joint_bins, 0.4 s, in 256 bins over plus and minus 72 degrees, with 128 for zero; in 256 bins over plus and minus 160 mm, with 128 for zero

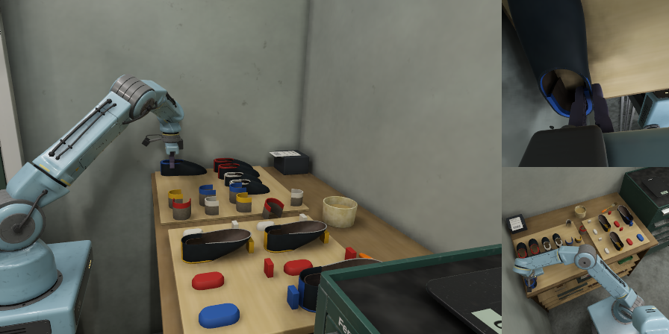R joints -28 47 42 75 -56 83 48, 446 464 54, 0 -1 -100, -1 -100 1, 10. Torso joints 344. Camera 357 -820 416, 29 92 -28, 96 -29 3

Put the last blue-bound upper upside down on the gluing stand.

129 127 128 128 128 128 128 24 128
